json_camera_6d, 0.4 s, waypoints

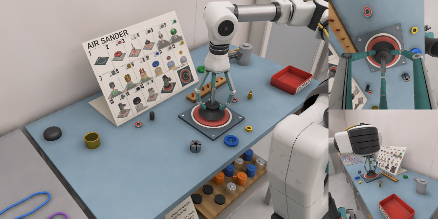R 168 -20 1055, 1 78 62, -8 62 -78, 52, tips 0 -33 200, 28 17 200, -28 16 199. Base. Camera 705, -1 -78 -62
{"arm": {"position": [0.168, -0.020, 1.055], "rotation": [0.997, 0.043, -0.067, -0.079, 0.618, -0.782], "gripper": 0.052, "thumb": [0.000, -0.033, 0.200], "index": [0.028, 0.017, 0.200], "middle": [-0.028, 0.016, 0.199]}, "base": [0.000, 0.000, 0.000]}

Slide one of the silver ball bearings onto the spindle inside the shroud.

{"arm": {"position": [0.167, -0.038, 1.041], "rotation": [0.996, 0.047, -0.075, -0.088, 0.621, -0.779], "gripper": 0.054, "thumb": [0.000, -0.034, 0.200], "index": [0.029, 0.017, 0.200], "middle": [-0.029, 0.017, 0.199]}, "base": [0.000, 0.000, 0.000]}
